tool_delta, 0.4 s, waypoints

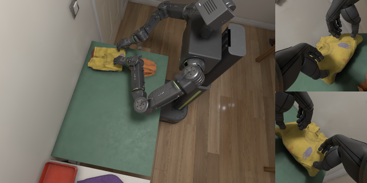R -42 1066 736, -25 97 -3, -96 -25 -11, 33, tips 12 17 105, 18 63 106, 3 62 105, -11 63 102, -23 64 92. L -56 1066 625, -21 97 12, 85 24 -47, 33, tips 13 -17 104, 18 -62 105, 3 -63 106, -10 -63 102, -23 -65 92. Base. Camera 1155, 6 93 36, 100 -7 0

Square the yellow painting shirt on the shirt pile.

R495538487513499502501t500500500i500500500m500500500r500500500l500500500 L483470485487499498500t500500500i500500500m500500500r500500500l500500500 B500500500
